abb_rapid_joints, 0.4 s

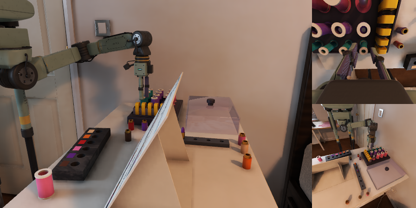R joints -77 100 79 100 -102 -99 -23, 674 220 114, 0 -1 -100, -2 -100 1, 36. Torso joints 591. Base. Camera 925 -797 377, -18 94 -28, 98 18 -1
MoveAbsJ [-77.3,100.2,79.4,99.9,-102.4,-98.6,-23.3], vmax, fine, tool0;
g_MoveTo 35.7;
Set_torso [591.0];
Set_base [0.0,0.0,0.0];

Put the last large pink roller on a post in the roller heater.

MoveAbsJ [-74.9,103.6,75.3,104.3,-107.4,-100.4,-24.9], vmax, fine, tool0;
g_MoveTo 57.7;
Set_base [0.2,-0.1,0.0];
